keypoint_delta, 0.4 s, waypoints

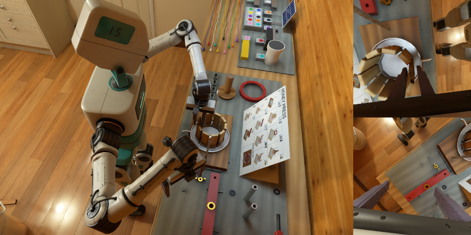R 24 859 324, 0 100 0, 84 0 54, 128. L 112 1016 704, 0 100 0, -98 0 22, 27. Base. Camera 1178, 0 81 59, 100 0 0

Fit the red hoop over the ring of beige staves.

R500500500 L502475501501501500501501501 B500500500
